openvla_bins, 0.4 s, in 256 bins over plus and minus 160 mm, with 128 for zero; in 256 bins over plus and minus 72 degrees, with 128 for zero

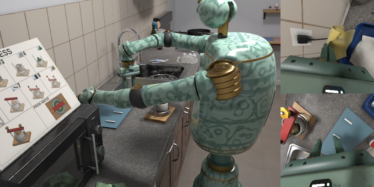R -59 -32 1464, 4 92 39, -89 21 -40, 38. L -392 85 1322, -83 34 44, 46 86 22, 3. Base. Camera 726, -4 -92 -39

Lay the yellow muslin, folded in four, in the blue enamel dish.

128 128 128 128 128 128 88 135 139 130 127 130 126 2 128 128 128
